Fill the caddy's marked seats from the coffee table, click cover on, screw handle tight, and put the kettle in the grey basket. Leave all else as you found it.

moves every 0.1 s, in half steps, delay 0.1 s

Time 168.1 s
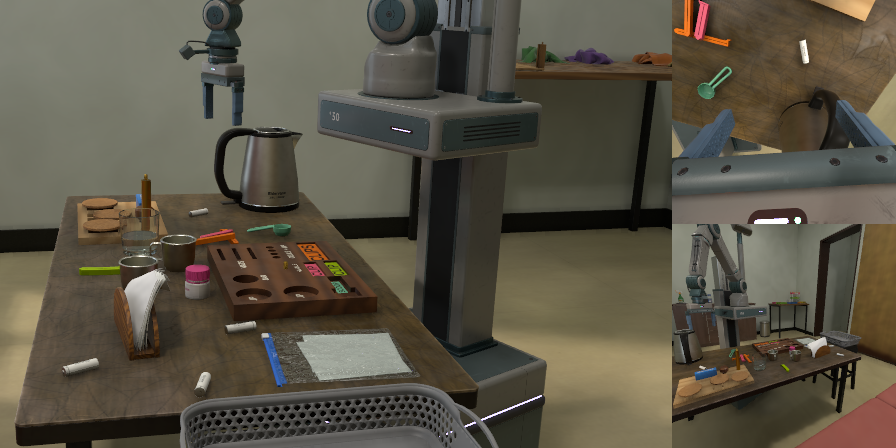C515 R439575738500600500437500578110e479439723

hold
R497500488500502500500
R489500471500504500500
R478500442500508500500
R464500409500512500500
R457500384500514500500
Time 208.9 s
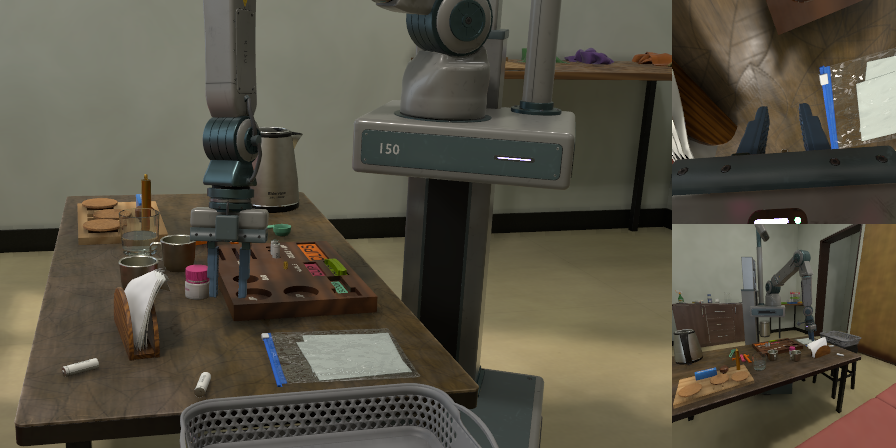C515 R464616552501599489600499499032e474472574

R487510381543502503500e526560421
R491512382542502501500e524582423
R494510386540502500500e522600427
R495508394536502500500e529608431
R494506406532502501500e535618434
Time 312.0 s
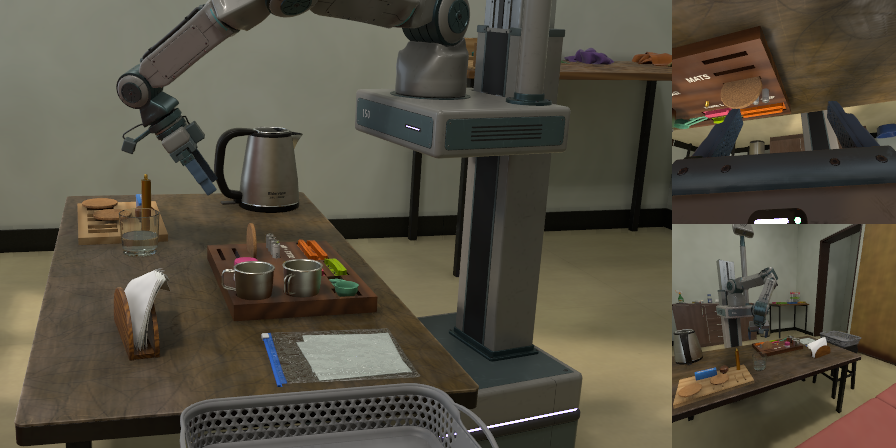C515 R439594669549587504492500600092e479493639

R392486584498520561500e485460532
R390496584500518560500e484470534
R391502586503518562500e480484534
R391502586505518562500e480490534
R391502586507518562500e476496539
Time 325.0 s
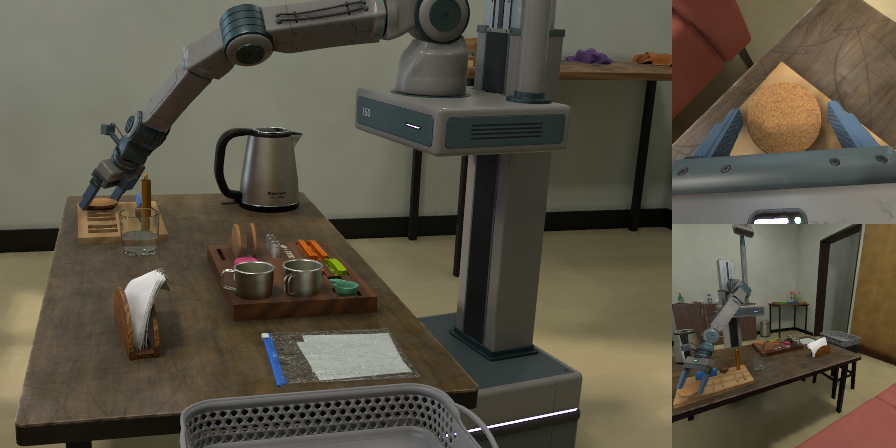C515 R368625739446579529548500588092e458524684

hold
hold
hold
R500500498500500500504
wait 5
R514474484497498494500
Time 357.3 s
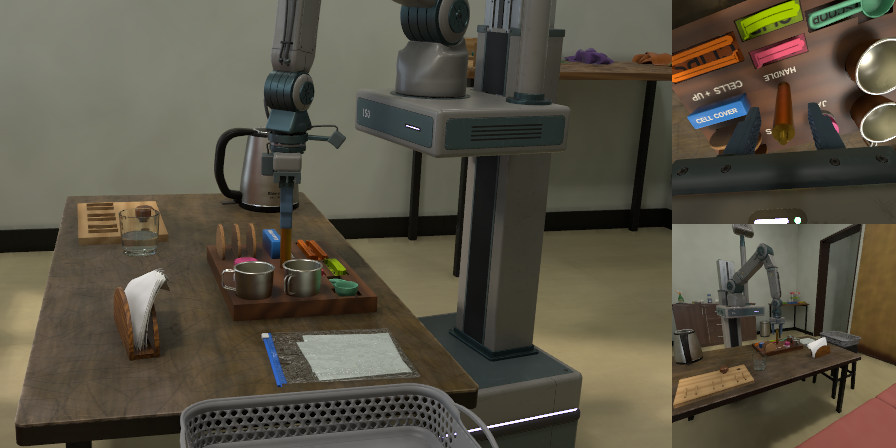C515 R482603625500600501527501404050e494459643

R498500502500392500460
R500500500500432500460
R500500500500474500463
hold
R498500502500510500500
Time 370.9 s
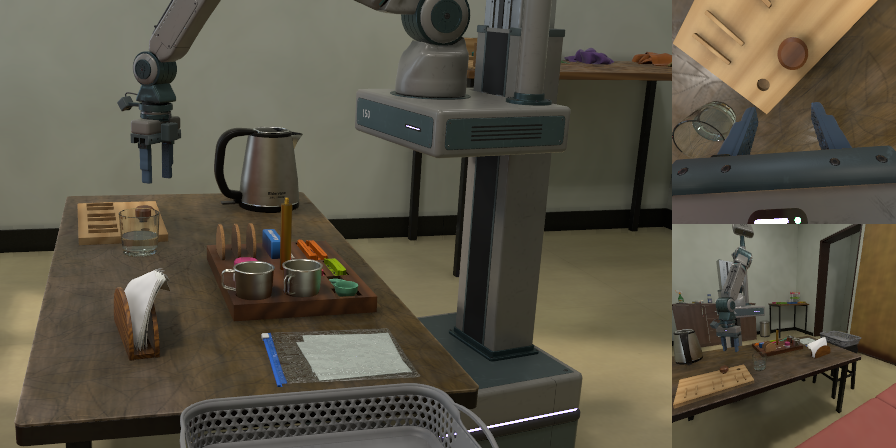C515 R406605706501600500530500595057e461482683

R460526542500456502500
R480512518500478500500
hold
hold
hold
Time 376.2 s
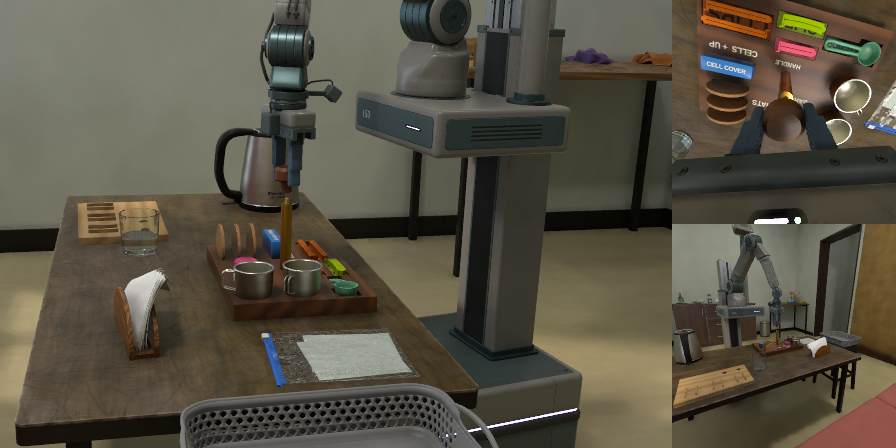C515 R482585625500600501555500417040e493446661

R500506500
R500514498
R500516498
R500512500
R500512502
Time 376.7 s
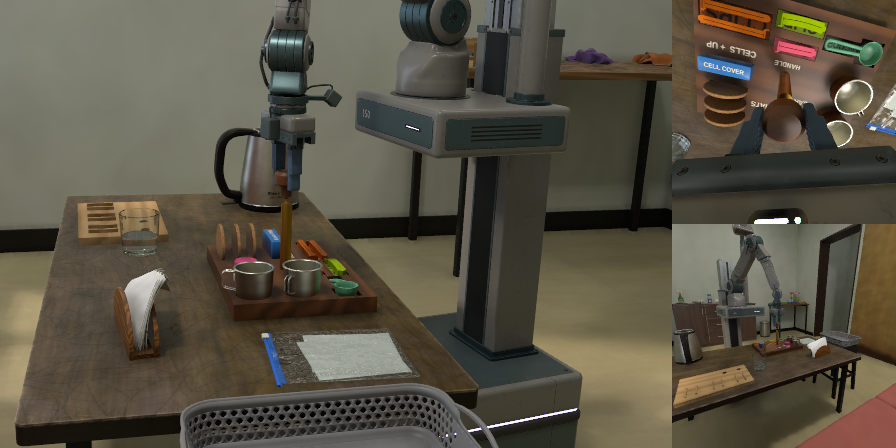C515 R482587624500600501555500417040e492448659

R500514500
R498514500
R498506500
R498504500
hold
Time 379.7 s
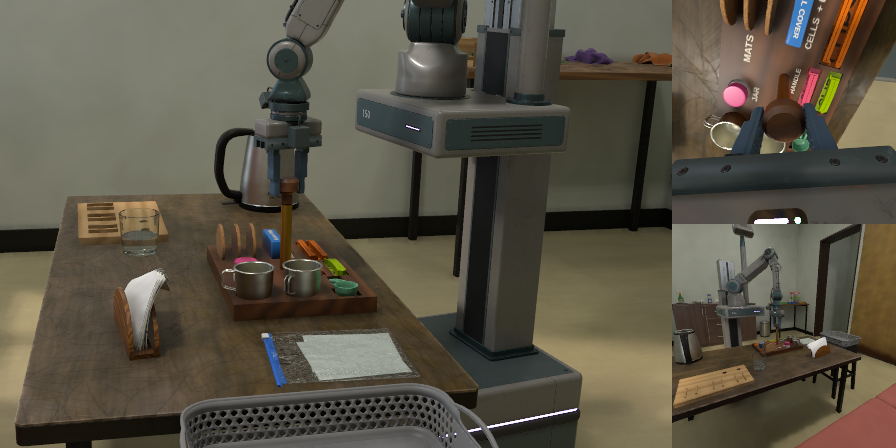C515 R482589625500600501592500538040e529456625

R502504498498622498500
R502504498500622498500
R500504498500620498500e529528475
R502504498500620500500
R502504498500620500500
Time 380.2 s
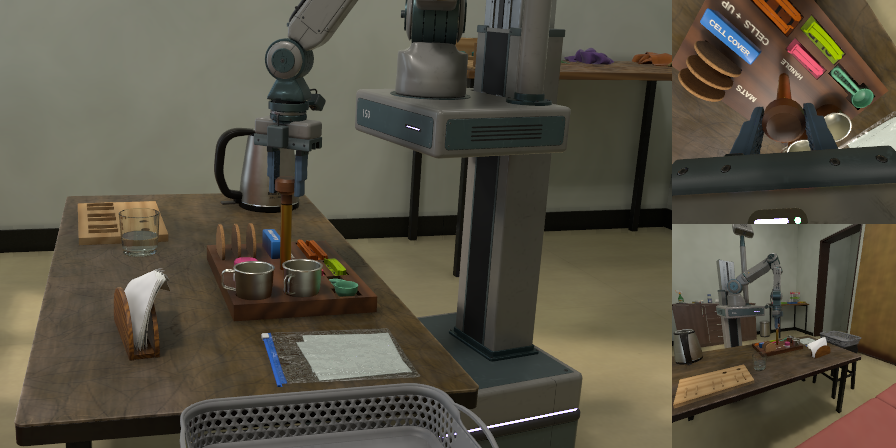C515 R482589625500600500583500444040e536461620

R500504498500620498500
R500504498500620498500e520526484
R502504498500612500500
R502504498498572500500
R500504498498530500500
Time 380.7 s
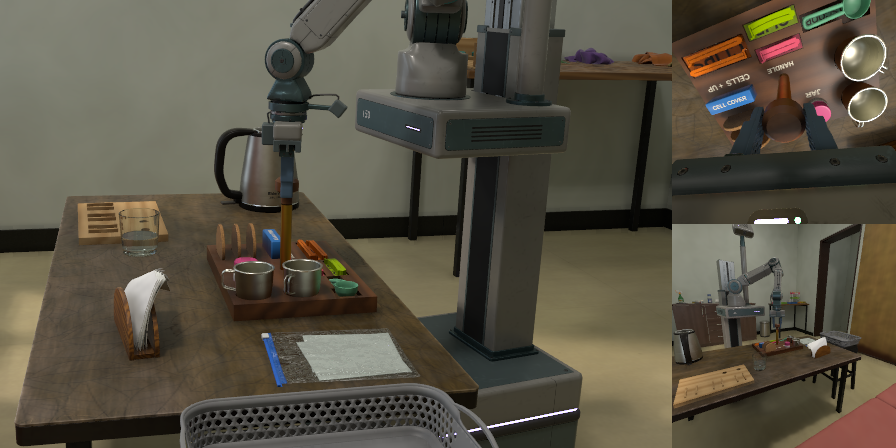C515 R482589625500600501496501400040e542467616

hold
hold
R502502498498500500531
R502500498498492500500
R502498500500452500500e494492505
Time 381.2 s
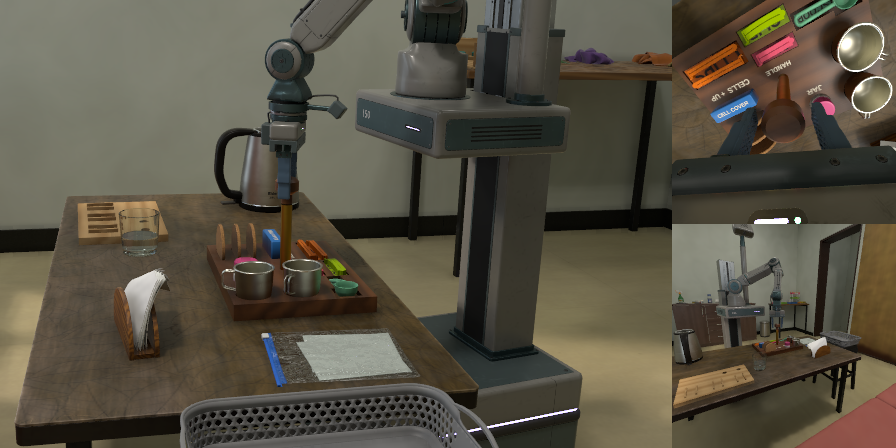C515 R482590624500600500492500400071e542467616

R500498502500408500500
R500500500500388500500e479482512
R500500500498384500500
R500500500498382500500e477480514
R498498500500382500500
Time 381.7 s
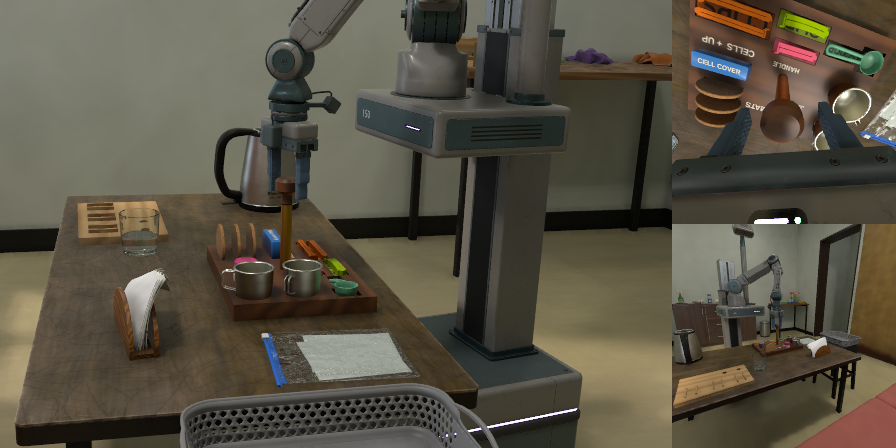C515 R482589625500600500577500436071e537462619

R500500500500382500500
R500500500500382500500
R500500502500382500500
R500498500500382500500e470478523
R500498500498382500500
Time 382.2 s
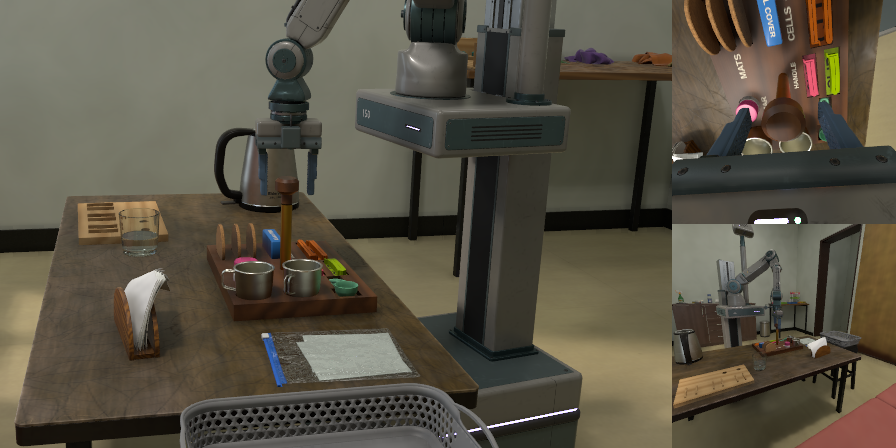C515 R482589625500600501593500538071e529456625

R500500500498382500500
R500500502500384500500
R500500500500384500500e469486525
R500500500500382500500
R500500500500382500500
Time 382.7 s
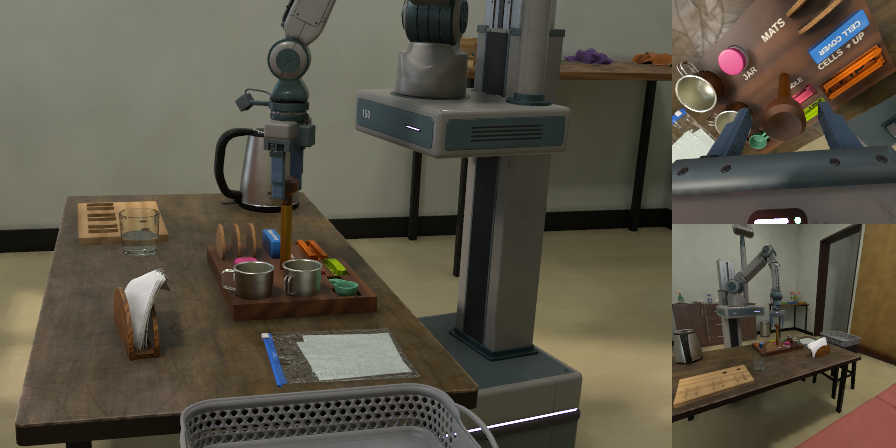C515 R482589624500600500521500598071e521452631

R500498500500384500500
R498498500500384500500
R500500502500382500500
R500500502500382500500
R500500500500384500500
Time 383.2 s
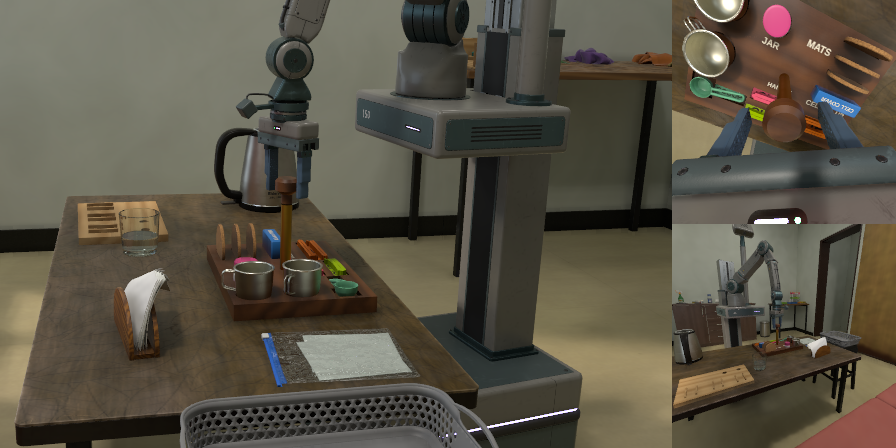C515 R482589625500600501417500556071e510449640

R500500500500384500500
R500500500500384500500
R500500502500384500500
R498500502500384500500e478498518
R498500500500384500500
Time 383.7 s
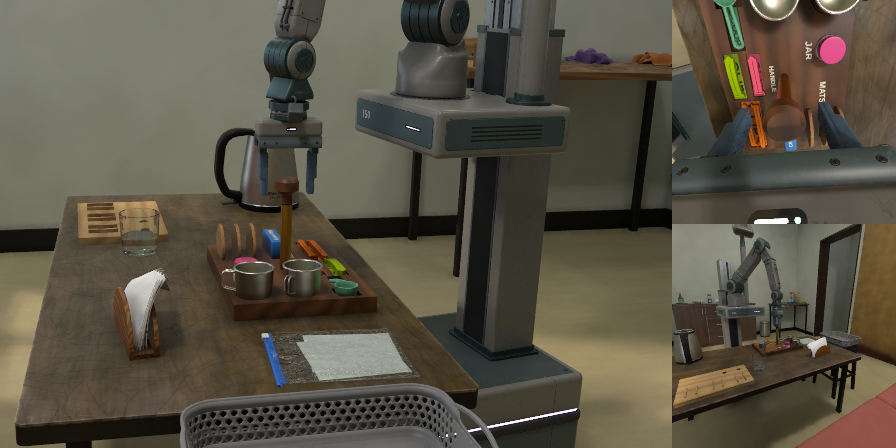C515 R482589625500600500407500464071e505448646

R500500500500384500500
R500500500500382500500
R500500502500382500500
R500500500500384500500
R500500500500384500500
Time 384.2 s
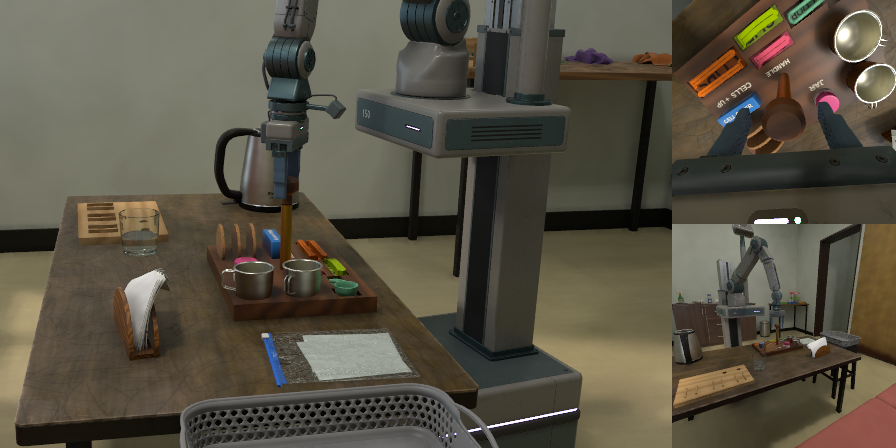C515 R482589625500600500499500400071e496448653

R500500500500384500500e473504527
R500500502500384500500
R500500502500392500460
R498500500500432500460
R498500500500474500472
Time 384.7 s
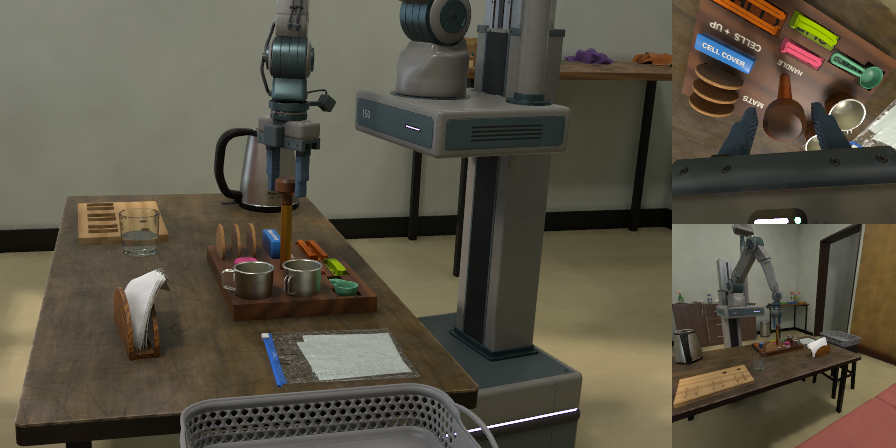C515 R482589624500600500580500440040e489450660

R498500500
R498500500500510500500
R498502500500550500500
R500504500500592500500e529494469
R500504500500614500500
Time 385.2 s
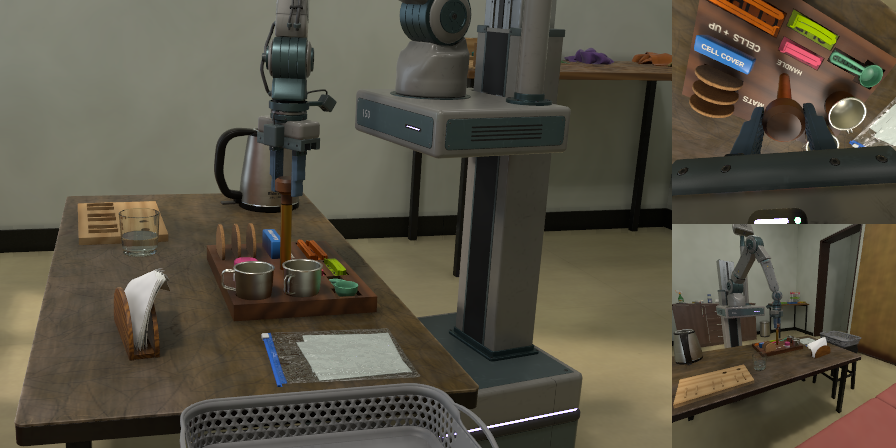C515 R482589625500600500558500419040e492449657

R500504500500620500500
R500504500498622500500
R500504500498622500500
R498504500498620500500
R498504500498620500500
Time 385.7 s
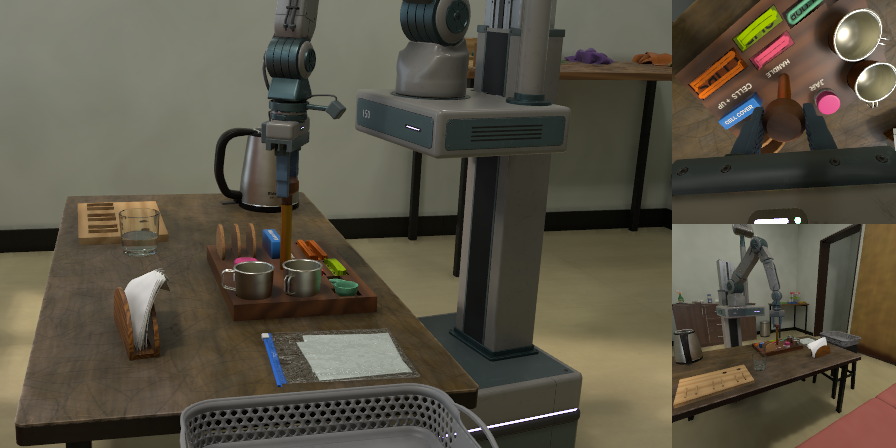C515 R482589625500600500466500406040e498448651

R500504500500620500500
R500504500500620500500e529502469
R500504500498622500500
R500504500500622500500
R500504500500620500500
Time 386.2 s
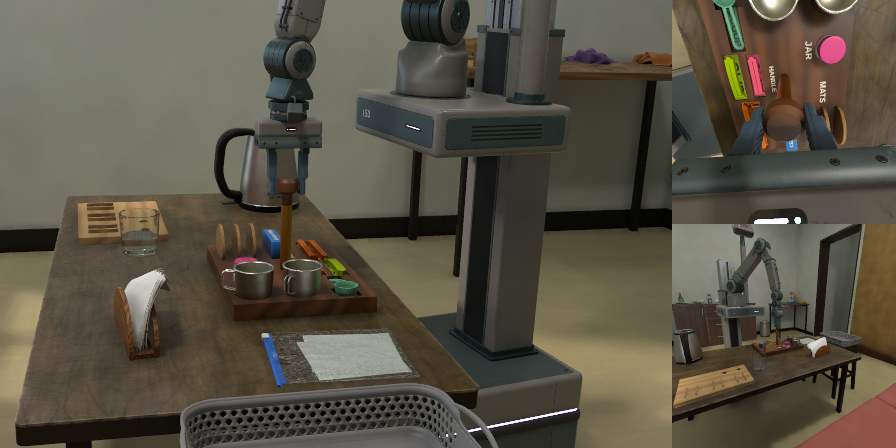C515 R482589625501600500400501496040e506448644

R500504500500620500500
R500504500500620500500
R500504500500622500500
R500504500500622500500e537512466
R500504500500620500500
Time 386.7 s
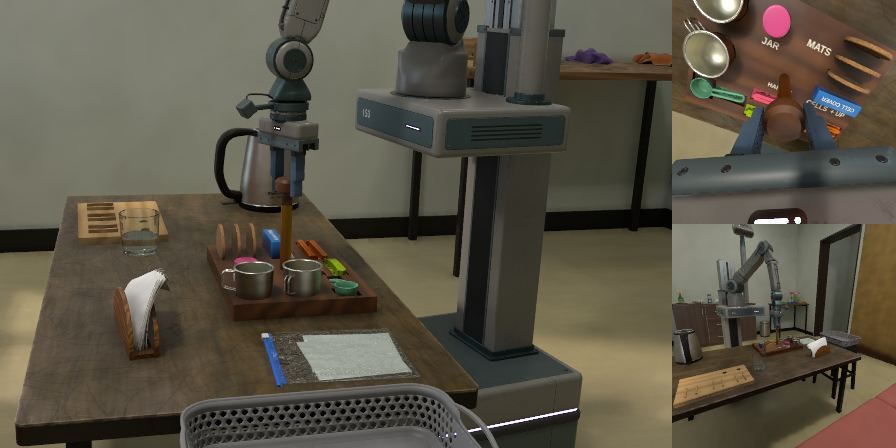C515 R482589625500600500440500580040e511449639

R502504500500620500500
R500504500500620500500
R502506500500620500500
R502506500500620498500
R502506500500622498500e541526465
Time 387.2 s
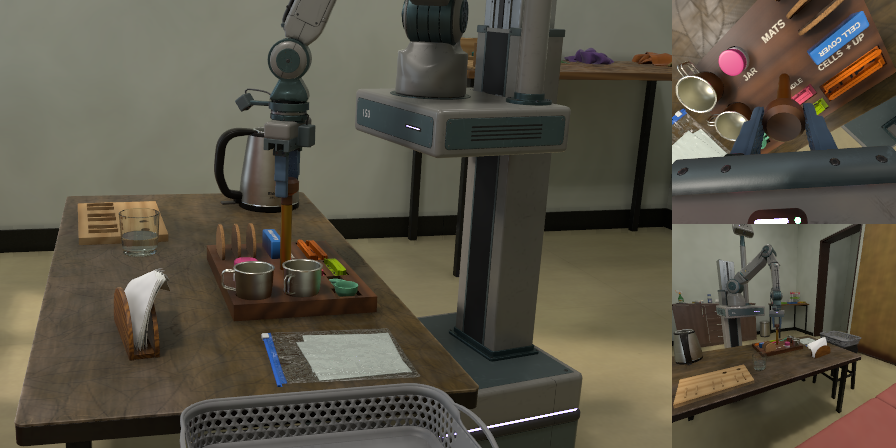C515 R482589625500600500551500586040e523453629

R502506498500622498500
R502506498500620500500
R502506498500620498500
R502506498500620498500e533528472
R502506498500620498500
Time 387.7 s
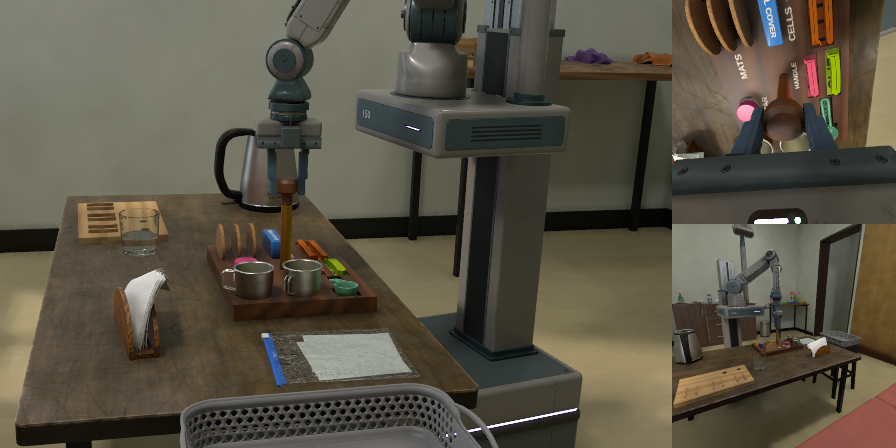C515 R482589625500600500600500495040e533459622

R502506498500620498500
R502506498500620498500e528528477
R502506498500620498500
R502506498500622498500
R502506498500622498500e520526482
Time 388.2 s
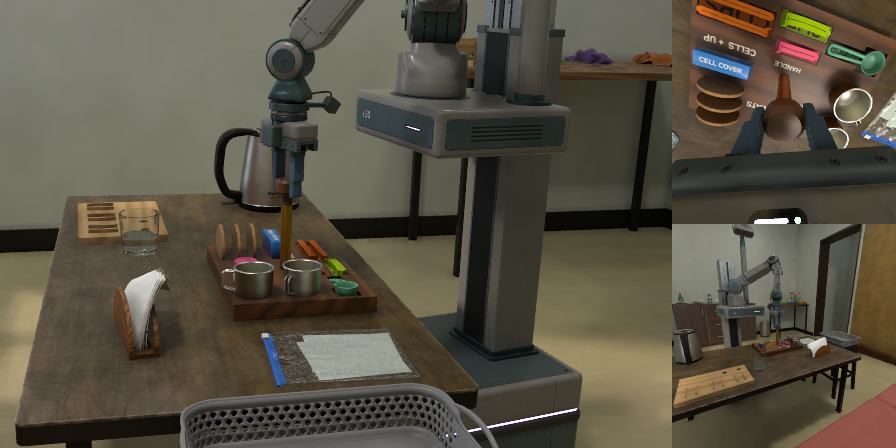C515 R482590625499600500543501410040e540464617

R502506498500612498500
R502506498500572498500
hold
hold
hold
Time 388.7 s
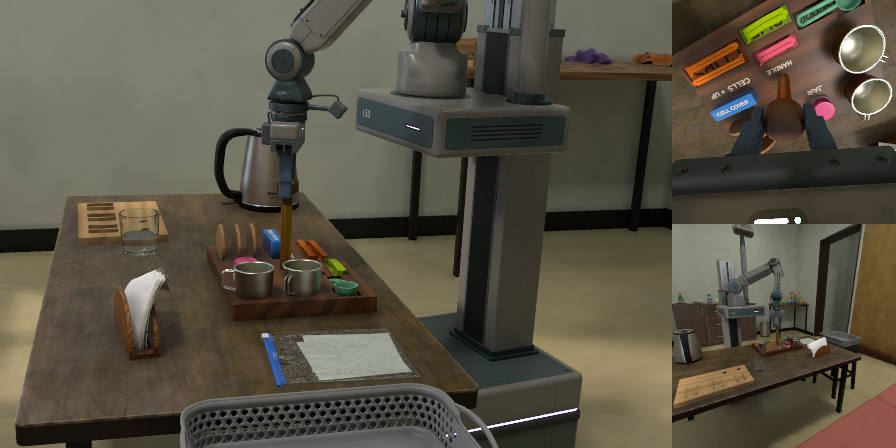C515 R482590625500600501492501400040e542467615

R502502498498502498532
R502500498498494500500
R500498500500456500500e496494504
R500498500500414500500
R498498498500392500500e481482512
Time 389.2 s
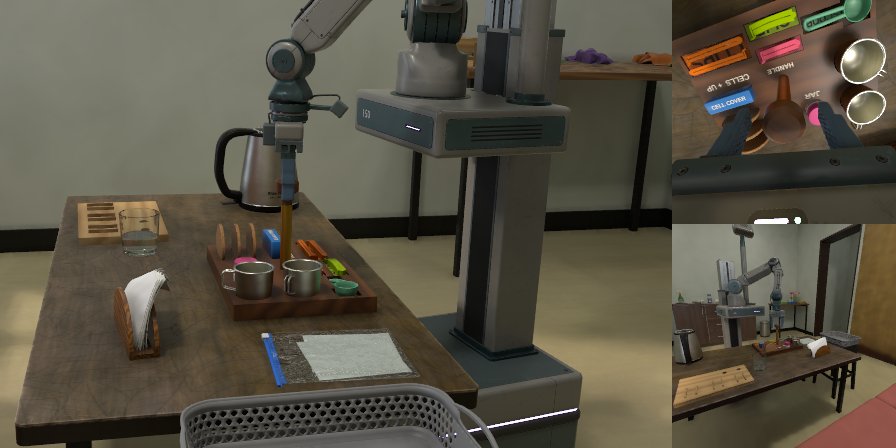C515 R482590625500600500523500403072e541466616

R498498500498386500500
R500500500498386500500e477480514
R500500500500386500500
R500500500500386500500
R500500500500386500500
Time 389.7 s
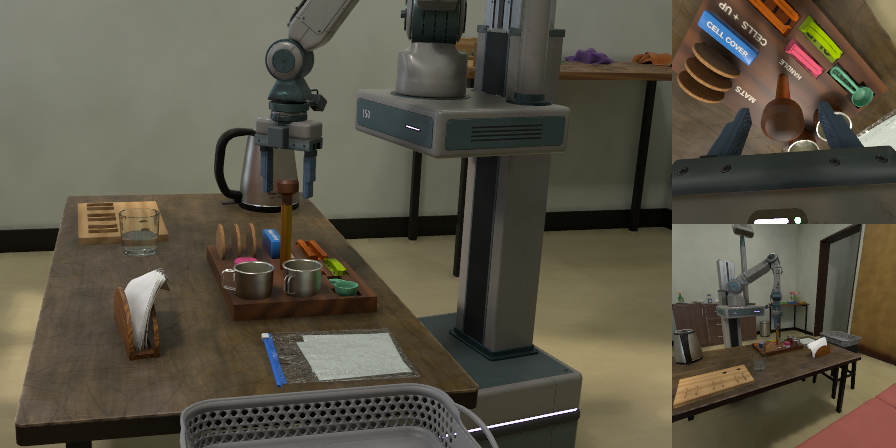C515 R482590624500600500592500461072e536461620

R498500500500386500500e472478521
R500498500500386500500
R500498500498388500500e470480523
R500500502498388500500
R500502500500386500500
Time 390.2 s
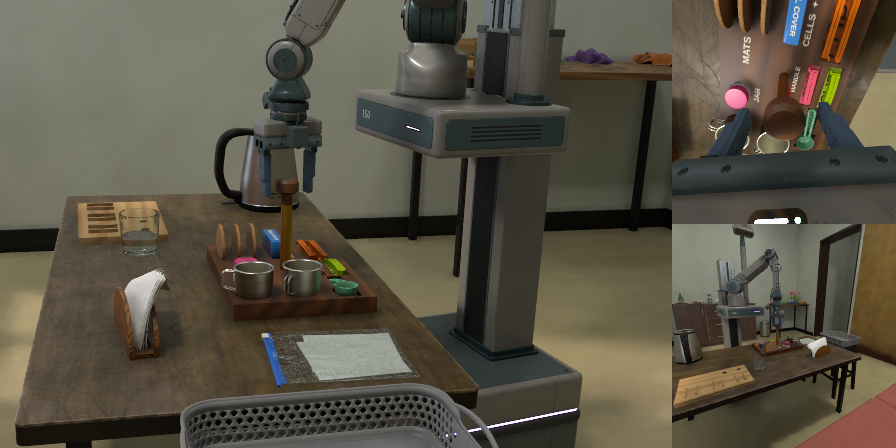C515 R482589625500600500580500560072e528456626

R500500500500386500500
R500498500500386500500
R500498502500388500500
R500500500500388500500
R500500500500388500500
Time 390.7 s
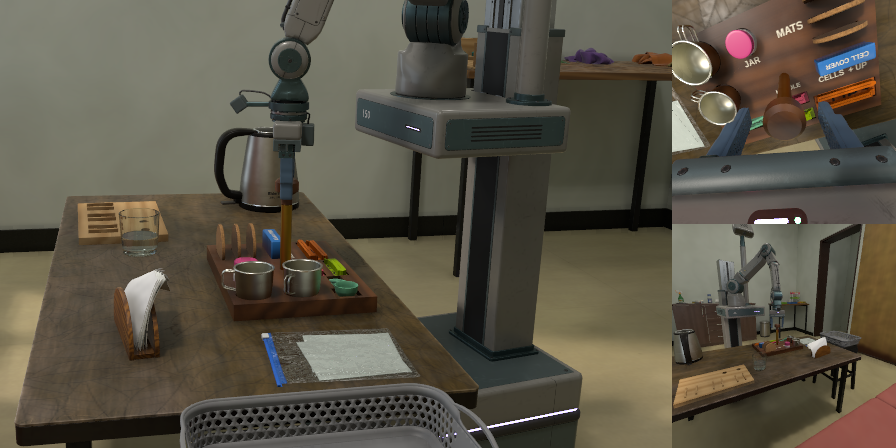C515 R482589625500600500489500599072e519451633

R498500500500386500500
R498500502500386500500
R500500500500388500500
R500500500500388500500e476494521
R500500500500388500500
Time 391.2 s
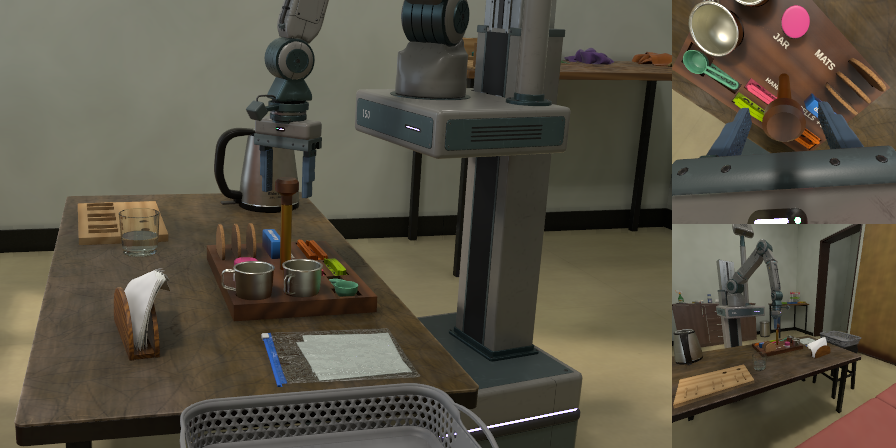C515 R482589624500600500408500540072e510449641

R500500502500388500500
R500500502500388500500
R500500500500394500460
R500500500500434500460
R500500500500476500469
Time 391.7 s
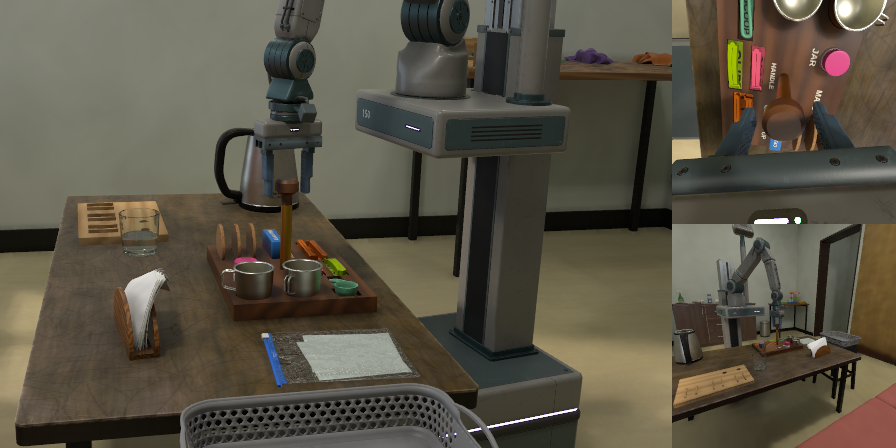C515 R482590624500600500417500444040e503448647

hold
R500500500500508500500
R500502500500546500500
R500504500500588500500
R500504500500608500500e524504475
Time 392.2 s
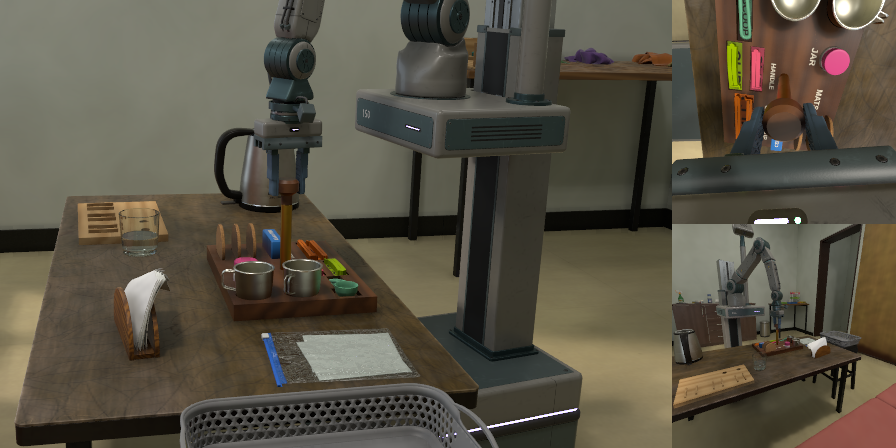C515 R482590624500600500408500461040e503448646

R500504500500612500500
R500504500500612500500
R500506500498612500500
R500506500498614500500e527510473
R500506500500614500500
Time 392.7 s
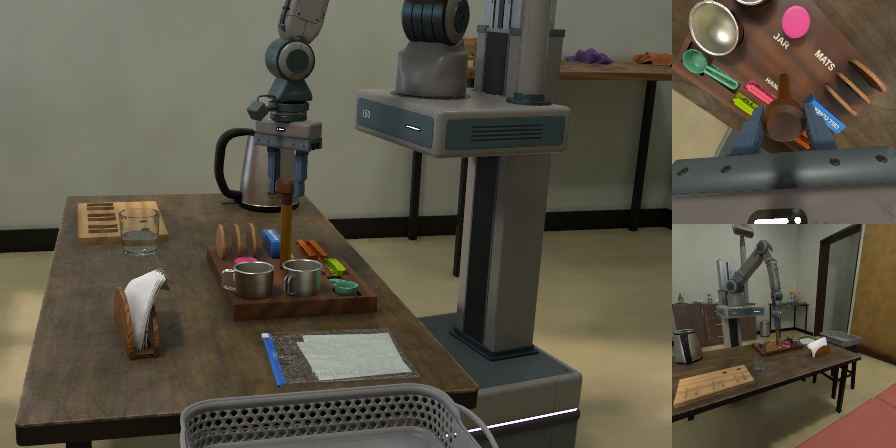C515 R482590625500600500418500557040e510449640

R502506500500612500500
R500506500500612498500
R500508500500614498500
R502508500500614500500
R502508500500614500500
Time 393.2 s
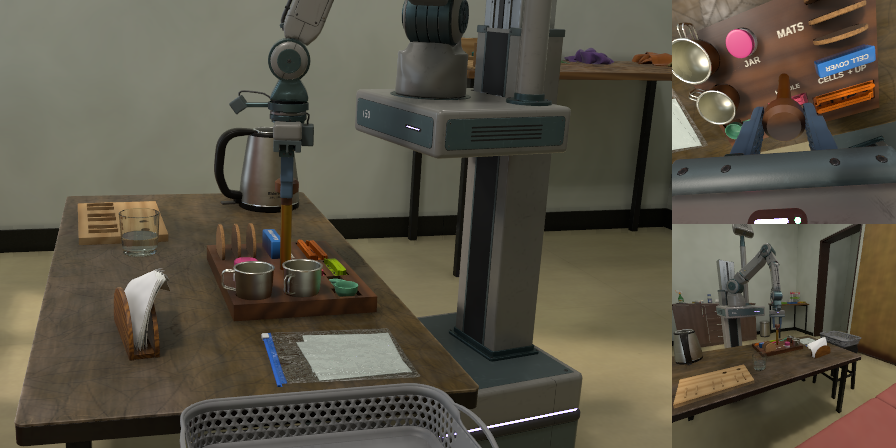C515 R482590625500600501517499599040e520452631

R502508500500612500500e535522468
R502508498500612500500e535524468
R502508498500614500500e533526468
R502510498498614500500e527526473
R502510498500612500500e529526473
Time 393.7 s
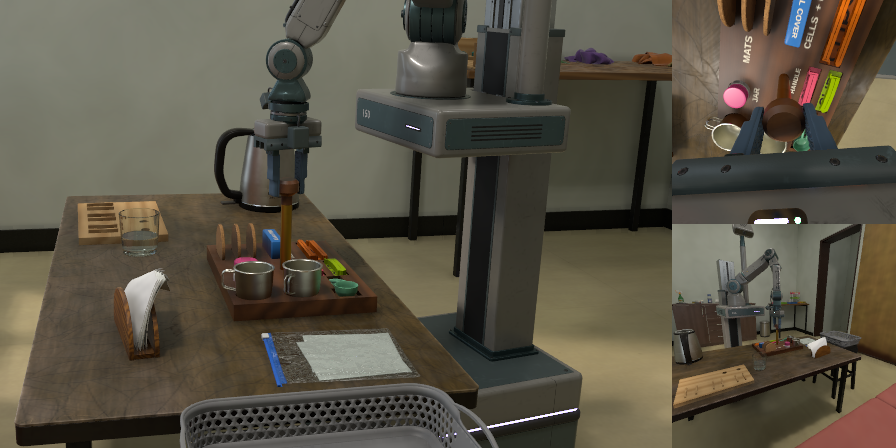C515 R482590625500600500593500537040e530457624

R502510498500612498500e527528475
R502510498500614500500e526528477
R502510498500614500500e526528477
R502510498500612498500e522528478
R502510498500616498500e522528480
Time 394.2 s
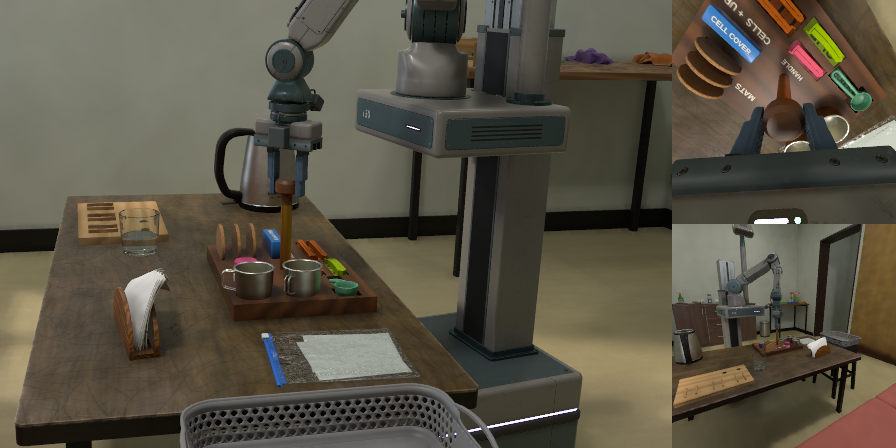C515 R482590625500600500580500440040e537462619

R502510498500620500500e520528482
R502510498500622498500e518526484
R502508500500616498500e516524484
R502506500500576500500
R500506498500532500500
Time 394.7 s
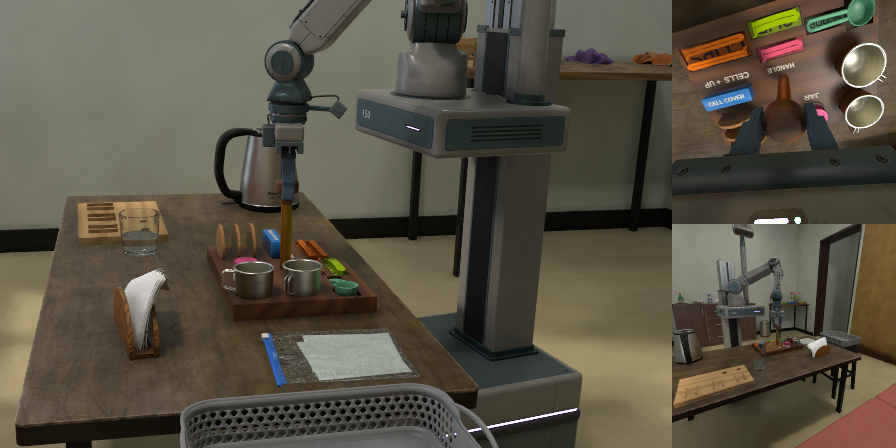C515 R482590625500600500500500400041e542467615

hold
hold
R502504498500504500514
R502500498
R500500500
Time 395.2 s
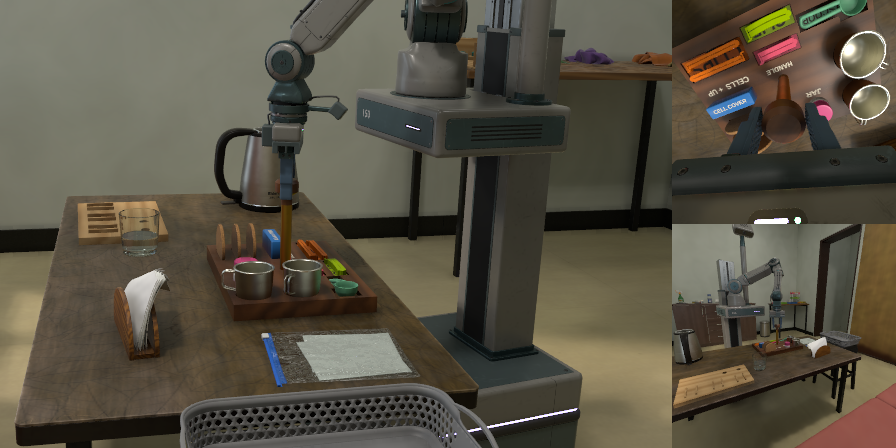C515 R482590624500600500497500400054e542467615

hold
hold
hold
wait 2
R500466500
R498432502
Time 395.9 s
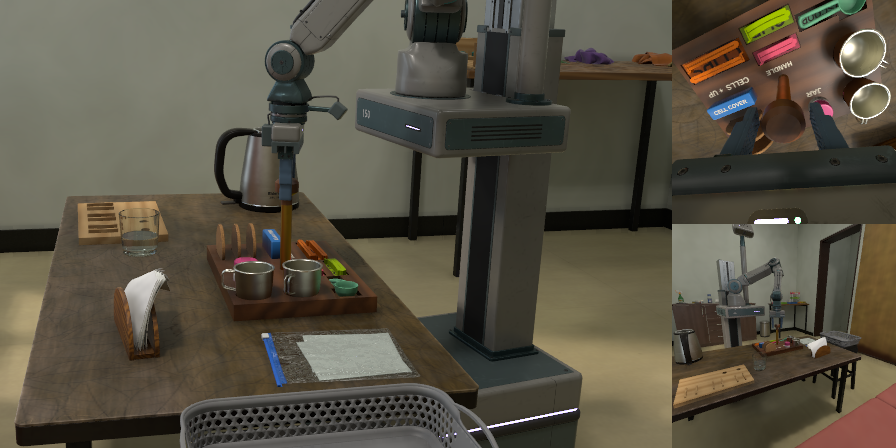C515 R482590625500600500496500400054e542467615

R488426517
R472446537500496498511e488468521
R451472566500494498500
R437490591500492496500
R431500608500490496500
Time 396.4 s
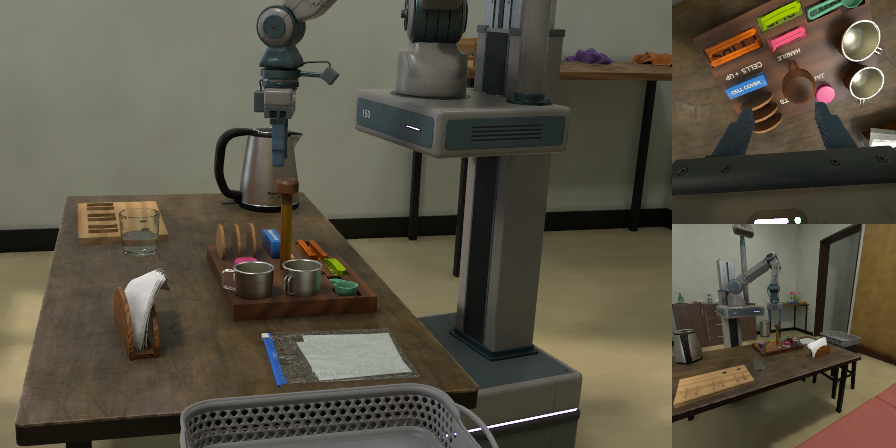C515 R476576632501600500499500400065e540458621

R434500614500490496500e400502527
R438500617502490498500e405506530
R443500621502490498500e405508536
R447500624500490498500e404508544
R451500626500490496500
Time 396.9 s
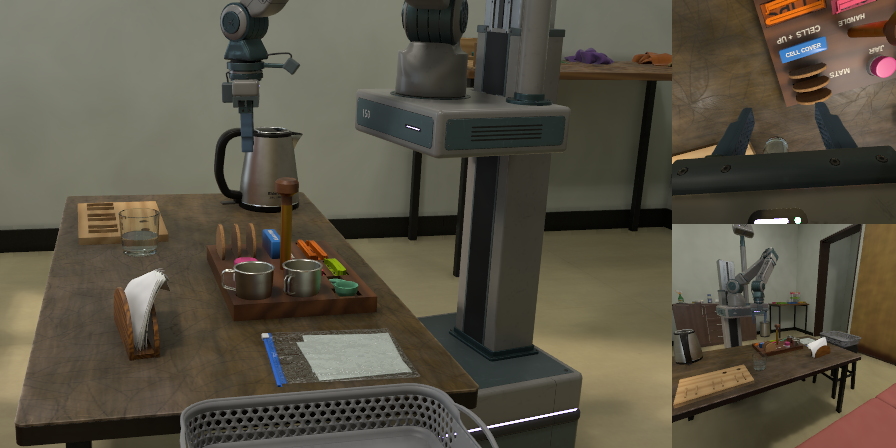C515 R458576666504600500509500400065e509458632

R457500627502490496500
R463500627502492498500
R467500628502492498500
R472500632502490498500e425518568
R478500631502490498500e429520572
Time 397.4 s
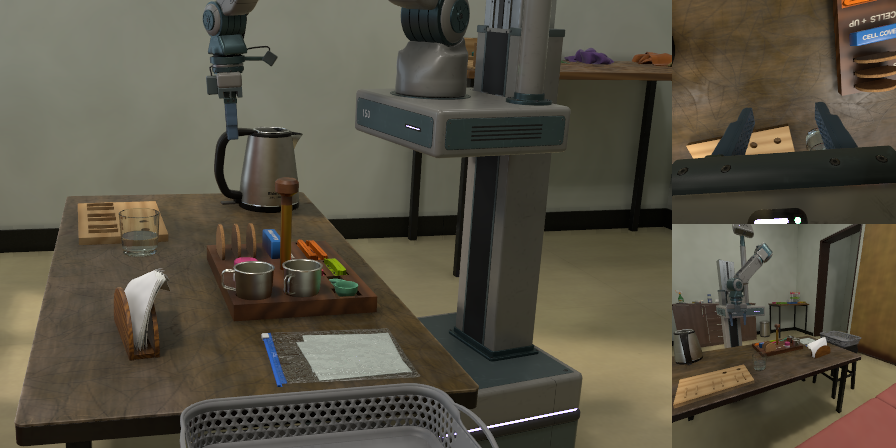C515 R449576700508600501517500401065e487462649

R484498632502490498500e436518577
R488498634502490496500
R490500634502490496500
R494500633502490498500
R500500633502490498500
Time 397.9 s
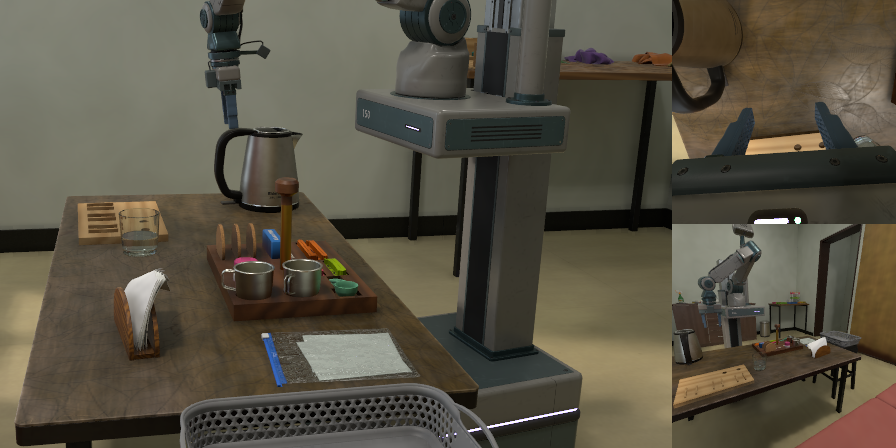C515 R446576732511599502525500403065e474466667

R504500628502492498500e461528589
R507500618502492498500
R508500590502494498500
R504500558502496500500
R501500526
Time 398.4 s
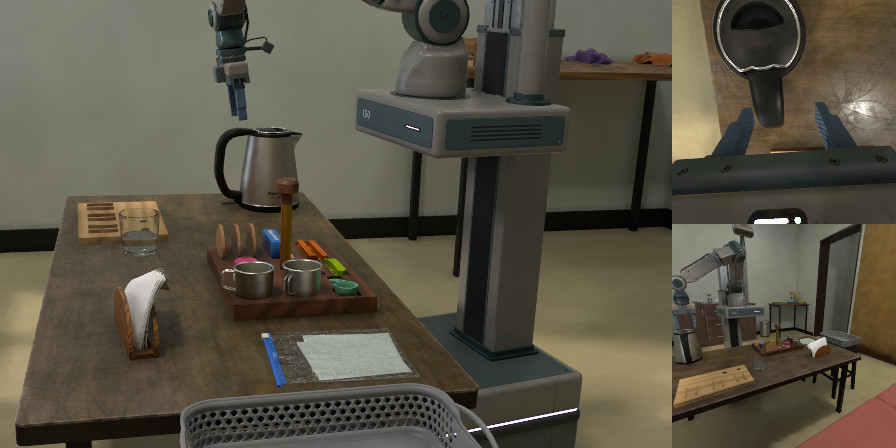C515 R447576763513599504533499405065e465471690

hold
R500500500500500500500
hold
hold
R502508500
R502518500
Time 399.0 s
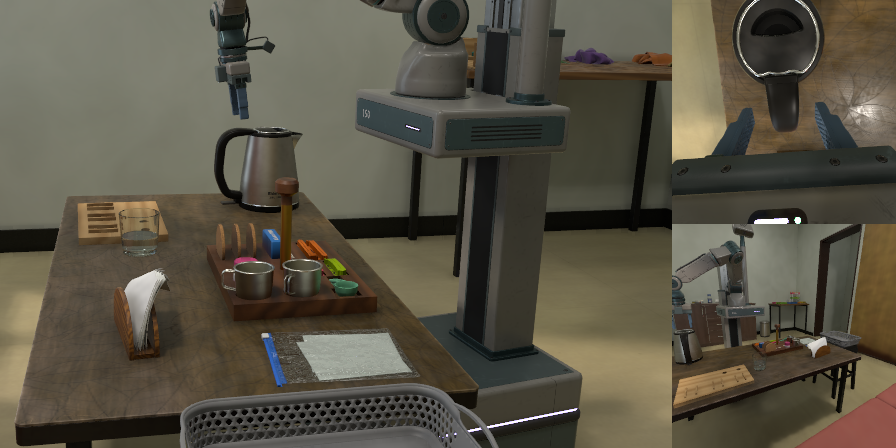C515 R447576767513599505534500406065e464472692

R504538502
R506552503
R506564503
R507564505
R506560503
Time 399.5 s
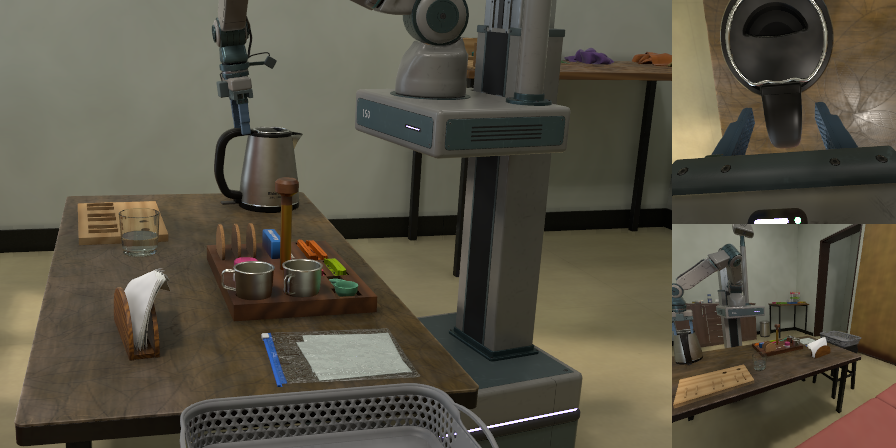C515 R448587767513599505533500406065e462477695

R504548504
R502532502
R502516500500500500500
R502506500
hold
